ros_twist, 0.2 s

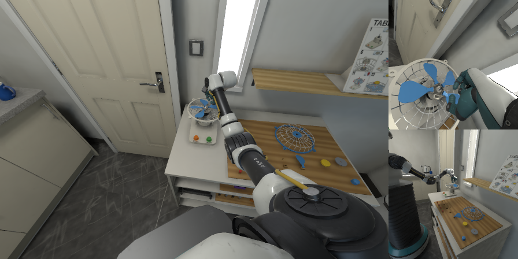R 632 -424 197, 0 -7 -100, 100 -1 0, 6, tips 18 32 106, 18 62 108, 6 43 74, -10 40 66, -22 39 59. Base. Head -26 47. Camera 73 -39 705, 60 -30 -74, -44 -90 1

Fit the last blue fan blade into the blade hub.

twist: {linear: {x: -0.172, y: -0.057, z: -0.001}, angular: {x: 0.02, y: 0.04, z: 0.76}}
gripper: {position: 0.004}
thumb: {thumb_x: 0.000, thumb_y: -0.010, thumb_z: 0.005}
index: {index_x: 0.000, index_y: 0.008, index_z: 0.005}
middle: {middle_x: 0.000, middle_y: 0.000, middle_z: 0.000}
ring: {ring_x: 0.005, ring_y: 0.000, ring_z: 0.001}
little: {little_x: 0.000, little_y: 0.000, little_z: 0.000}
cmd_vel: {linear: {x: 0.000, y: 0.000}, angular: {z: 0.00}}
head: {pan: 0.00, tilt: 0.00}
